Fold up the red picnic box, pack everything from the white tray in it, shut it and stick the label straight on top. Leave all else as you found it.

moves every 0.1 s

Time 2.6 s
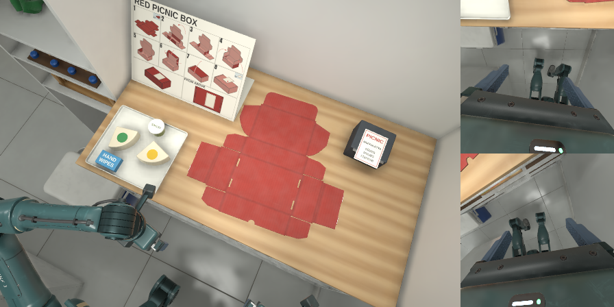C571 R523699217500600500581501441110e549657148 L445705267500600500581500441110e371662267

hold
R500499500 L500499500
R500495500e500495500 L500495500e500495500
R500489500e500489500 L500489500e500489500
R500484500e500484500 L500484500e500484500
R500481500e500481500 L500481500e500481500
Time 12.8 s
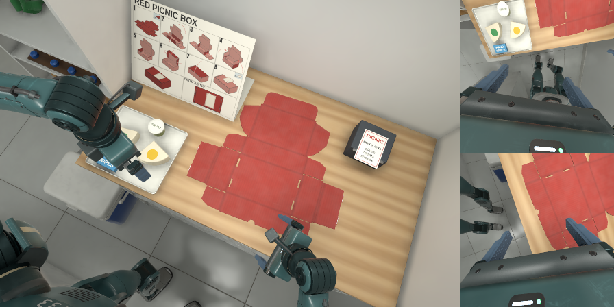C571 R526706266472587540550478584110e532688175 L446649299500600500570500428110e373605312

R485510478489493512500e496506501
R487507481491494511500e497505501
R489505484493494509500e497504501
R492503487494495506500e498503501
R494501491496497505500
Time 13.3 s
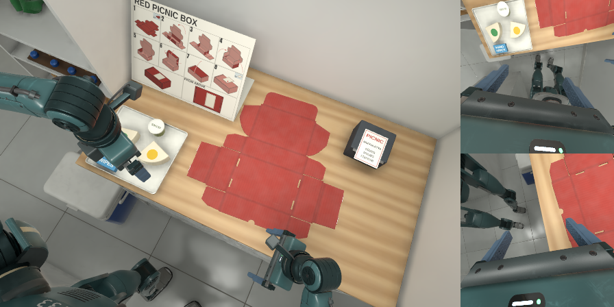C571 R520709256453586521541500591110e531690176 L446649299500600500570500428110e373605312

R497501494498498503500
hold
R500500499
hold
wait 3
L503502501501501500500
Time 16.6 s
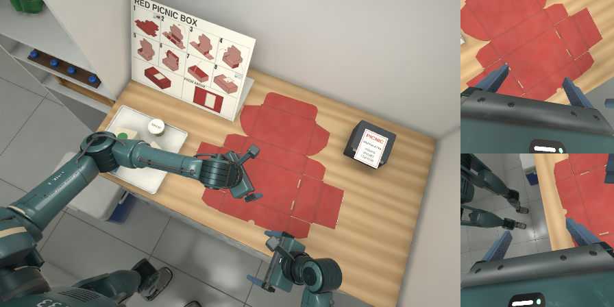C571 R519710254450585519540503592110e531691176 L513713307542589520543501410110e419678313

L501509499500499499500e499510496
L501504500
hold
hold
hold
L502520496500500500491
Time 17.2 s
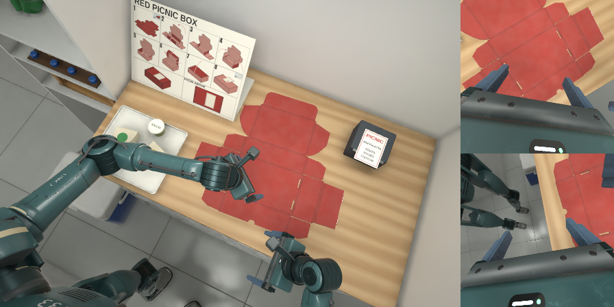C571 R519710254450585519540503592110e531691176 L514715306542588521544500410110e419681311

L505540493500500500482
L506550491
L506546492500500500493
L504537494
L502527497
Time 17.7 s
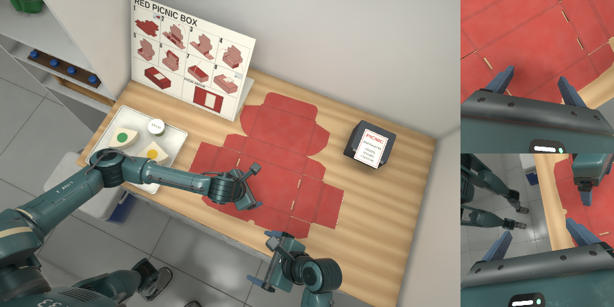C571 R519710254450585519540503592110e531691176 L516737303542588521544500410090e420690305

L500521499
L500518500
L500510500
hold
hold
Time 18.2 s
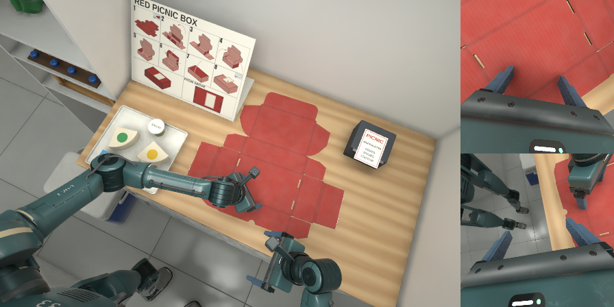C571 R519710254451585519540503592110e531691176 L516743302543588521544500410090e419692303

hold
L497508491499502501500
L494509482499503501500
L492510475499504501500
L491510475499505502500e497504498
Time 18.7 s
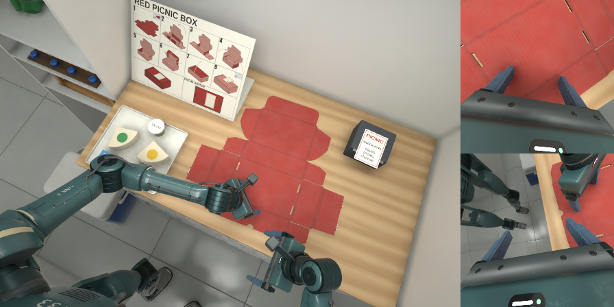C571 R519710254451585519540503592110e531691176 L515743296545587520541500409090e418693303

L493511482e499502499
hold
hold
hold
L497500495
L498490498
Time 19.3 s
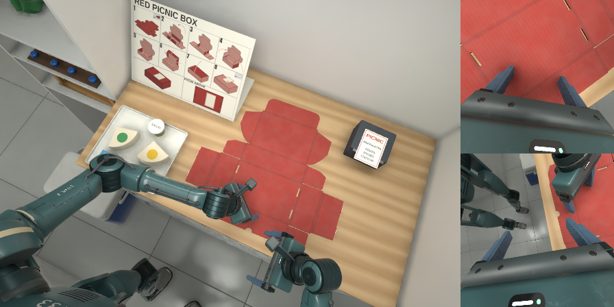C571 R519710254450585519540503592110e531691176 L514743293544588519539500408090e418693303

L505487513499499501500
L511491527
L511502528500499500500
L509509521500499500500
L505514510
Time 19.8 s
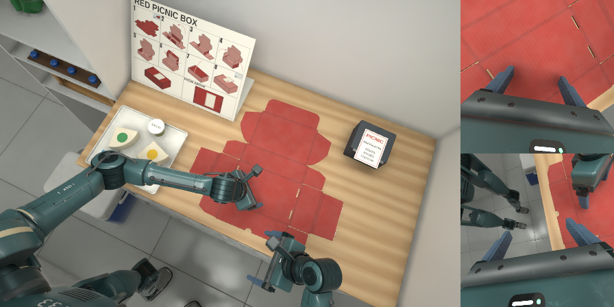C571 R519710254450585519540503592110e531691176 L518741304543588519540500408090e420690304

L501515501
L495510489500501500500
L491510478499502501500
L489511470499503502500
L488511467499504502500e496507497
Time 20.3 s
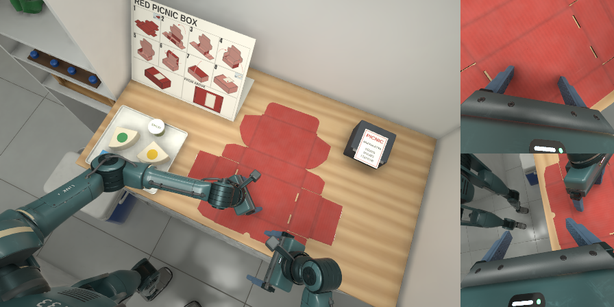C571 R519710254451585519540503592110e531691176 L517743299545587519538500408089e419693303

L488511467499504502500
L489511470499504502500
L492511478
hold
L496511493
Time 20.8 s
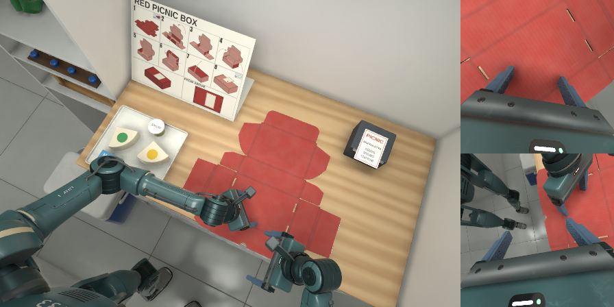C571 R519710254451585519540503592110e531691176 L514743288546587517535500406089e417694302

hold
L496507495
L494488497499501503500
L489467501
L481453510500499501500
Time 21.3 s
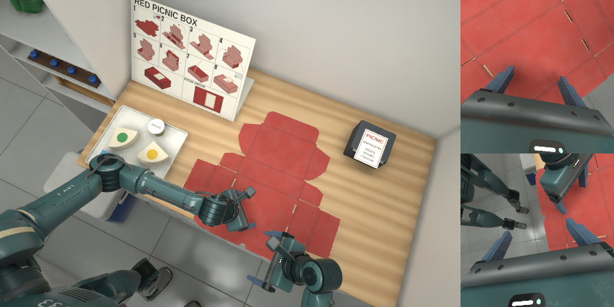C571 R519710254450585519540503592110e531691175 L512739287544588516534500406090e417693304

L471456516499498500500e479482523
L467460520498498499500
R500502503499500500500 L468462522497498498500
R502511516498500497500e503492514 L472466523493497495500
R505520531497499493500e502489527 L479471524488497491500
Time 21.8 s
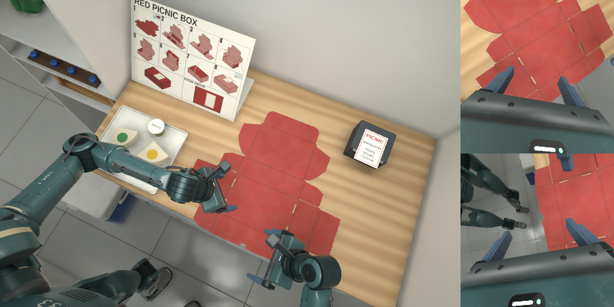C571 R519712257452586518540504592110e531690178 L496715297547587513538493408090e401685315

R507524539496499491500e498491537 L486478523486498489500
R507525540496499491500 L491483521485498489500
R507525539496499491500 L495486518485498488500
R506526536496499492500 L496488517485498488500
R503533524498499495500 L496490517485499488500
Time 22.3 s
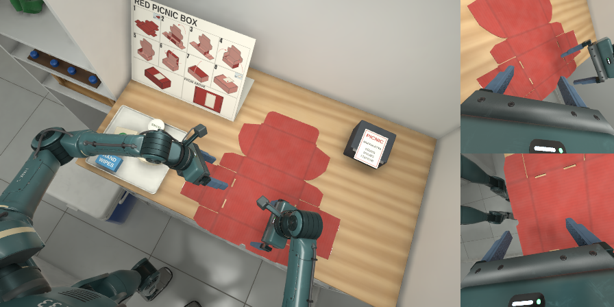C571 R522725277465593510538505592110e527685199 L491705308565576493536461415090e383684317

R501539509 L497489518485499488500
R501534500 L497488517485499488500
R500524499 L497488517485498488500
R500518500 L496488518485498488500
R499516500 L496488518485499488500
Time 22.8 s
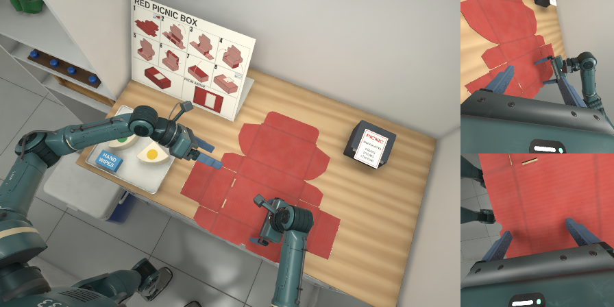C571 R523740279466594510538504592110e523689201 L489699318580555477526432431090e373686315

R500510499 L496488518485499489500
R500508499 L497488518484498489500
L497488520484498488500
L497489518486499489500
L499494511491499493500
